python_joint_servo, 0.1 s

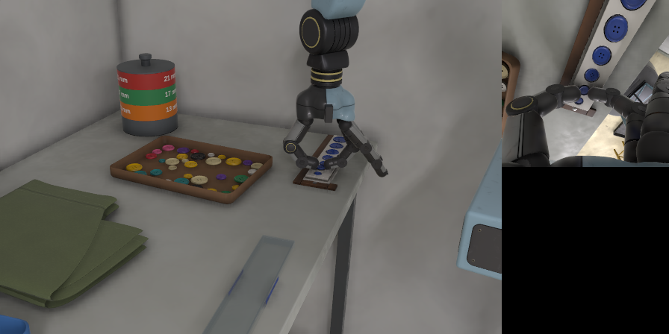R joints -2 26 -16 135 16 22 121, 496 -106 19, -1 -2 -100, -87 -50 2, 9, tips 0 -19 158, 30 117 164, 0 14 160, -30 116 164. Torso joints 436. Base. Camera 108 836 479, 46 -78 -42, -86 -51 0
arm.servo_j([-0.028, 0.446, -0.286, 2.353, 0.284, 0.376, 2.119])
arm.gripper.move(0.009)
arm.move_thumb(0.000, -0.019, 0.158)
arm.move_index(0.030, 0.117, 0.164)
arm.move_middle(0.000, 0.014, 0.160)
arm.move_ring(-0.030, 0.116, 0.164)
torso.move(0.436)
base.move(0.000, 0.000, 0.000)

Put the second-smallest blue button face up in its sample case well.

arm.servo_j([-0.033, 0.441, -0.292, 2.352, 0.280, 0.384, 2.123])
arm.gripper.move(0.008)
arm.move_thumb(0.000, -0.019, 0.157)
arm.move_index(0.030, 0.117, 0.163)
